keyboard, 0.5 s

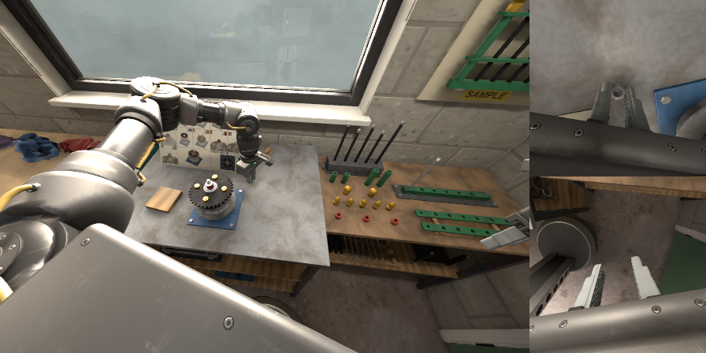R 478 354 136, 0 100 0, 98 0 18, 39. L -59 579 495, 0 100 0, -58 0 -81, 18. Base. Head 22 49. Camera 604, 0 75 66, 100 0 0

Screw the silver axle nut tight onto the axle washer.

L> a4 r79 s10 q16 x18
